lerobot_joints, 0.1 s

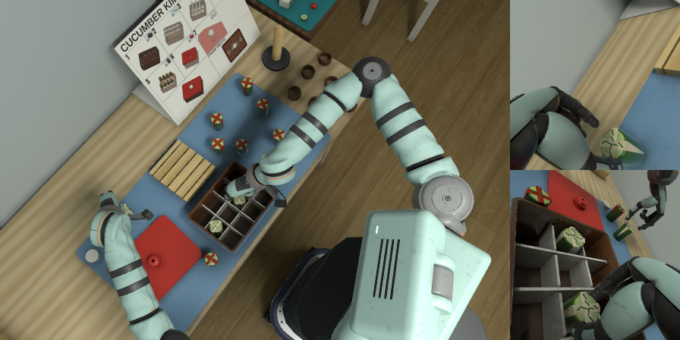R joints 100 54 -91 118 -136 54 -138, 485 -25 74, -2 1 -100, 71 70 -1, 18, tips 13 18 104, 13 60 105, 5 38 53. L joints 73 39 -35 66 75 -79 35, 714 192 84, 0 0 -100, -95 30 0, 27, tips 12 -11 105, 12 -67 105, 5 -36 62. Torso joints 169. Base. Camera 300 165 1105, 18 -26 -95, -80 -60 1
{"right_j1.pos": 99.8, "right_j2.pos": 54.1, "right_j3.pos": -91.0, "right_j4.pos": 117.6, "right_j5.pos": -136.2, "right_j6.pos": 53.8, "right_j7.pos": -137.8, "right_grip.pos": 23, "right_thumb_x.pos": 12.6, "right_thumb_y.pos": 17.9, "right_thumb_z.pos": 104.4, "right_index_x.pos": 13.0, "right_index_y.pos": 60.3, "right_index_z.pos": 104.9, "right_middle_x.pos": 5.3, "right_middle_y.pos": 37.6, "right_middle_z.pos": 52.7, "left_j1.pos": 72.7, "left_j2.pos": 39.2, "left_j3.pos": -35.2, "left_j4.pos": 65.6, "left_j5.pos": 74.9, "left_j6.pos": -79.4, "left_j7.pos": 34.9, "left_grip.pos": 34, "left_thumb_x.pos": 12.4, "left_thumb_y.pos": -11.4, "left_thumb_z.pos": 104.5, "left_index_x.pos": 12.4, "left_index_y.pos": -66.8, "left_index_z.pos": 105.2, "left_middle_x.pos": 5.2, "left_middle_y.pos": -36.3, "left_middle_z.pos": 62.0, "t1.pos": 168.7, "forward.pos": 0.0, "left.pos": 0.0, "turn_left.pos": 0.0}

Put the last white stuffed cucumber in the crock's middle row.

{"right_j1.pos": 99.9, "right_j2.pos": 54.1, "right_j3.pos": -91.0, "right_j4.pos": 117.6, "right_j5.pos": -136.1, "right_j6.pos": 53.8, "right_j7.pos": -137.9, "right_grip.pos": 4, "right_thumb_x.pos": 13.8, "right_thumb_y.pos": 26.7, "right_thumb_z.pos": 102.3, "right_index_x.pos": 13.9, "right_index_y.pos": 51.7, "right_index_z.pos": 103.1, "right_middle_x.pos": 5.3, "right_middle_y.pos": 37.6, "right_middle_z.pos": 52.6, "left_j1.pos": 72.7, "left_j2.pos": 39.2, "left_j3.pos": -35.2, "left_j4.pos": 65.5, "left_j5.pos": 74.9, "left_j6.pos": -79.4, "left_j7.pos": 34.9, "left_grip.pos": 35, "left_thumb_x.pos": 12.4, "left_thumb_y.pos": -11.5, "left_thumb_z.pos": 104.5, "left_index_x.pos": 12.5, "left_index_y.pos": -66.9, "left_index_z.pos": 105.2, "left_middle_x.pos": 5.2, "left_middle_y.pos": -36.2, "left_middle_z.pos": 62.0, "t1.pos": 168.7, "forward.pos": 0.0, "left.pos": 0.2, "turn_left.pos": 0.0}
